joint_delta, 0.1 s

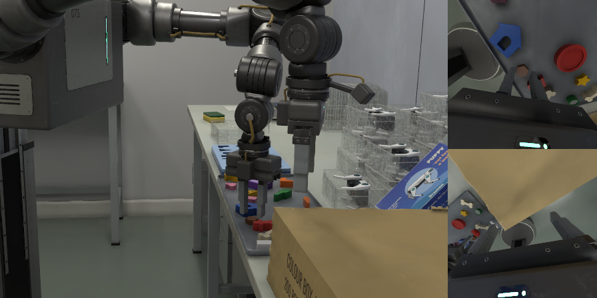R joints 110 22 -114 87 -75 19 154, 582 -206 204, 0 0 -100, 0 -100 0, 110. L joints 90 13 -113 106 -67 -6 74, 450 99 35, 0 0 -100, 95 -32 1, 31. Torso joints 687. Camera 656 -1138 452, -21 95 -22, 98 22 2

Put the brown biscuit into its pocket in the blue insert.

L491500496492504492495500
